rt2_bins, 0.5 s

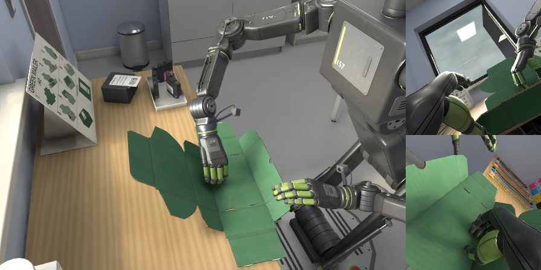R 470 -20 818, 1 1 -100, -2 100 1, 24, tips 14 27 125, 21 66 125, 4 66 125, -13 67 121, -28 68 109. L 346 174 880, 83 -24 -51, -51 5 -86, 96, tips 15 12 123, 21 -106 124, 4 -106 125, -12 -107 121, -28 -105 102. Base. Camera 723 672 1641, -21 -72 -66, -96 29 -1

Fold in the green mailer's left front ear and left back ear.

0 128 127 128 128 128 128 182 128 128 128 128 128 128 128 128 128 128 128 128 128 128 128 186 119 128 115 166 108 1 128 128 128 128 128 128 128 128 128 128 128 128 128 128 128 128 128 128
